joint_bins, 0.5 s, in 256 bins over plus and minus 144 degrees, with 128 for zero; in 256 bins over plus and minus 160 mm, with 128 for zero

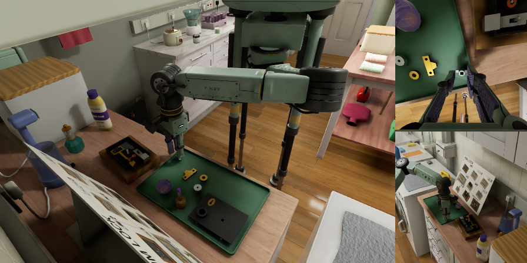R joints -32 108 82 120 71 87 -58, 577 -210 50, 1 0 -100, -51 -86 0, 26. Torso joints 554. Base. Camera 1054 85 549, -72 -33 -61, -38 93 -6

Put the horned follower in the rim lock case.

129 128 129 128 129 128 128 55 128 128 128 128
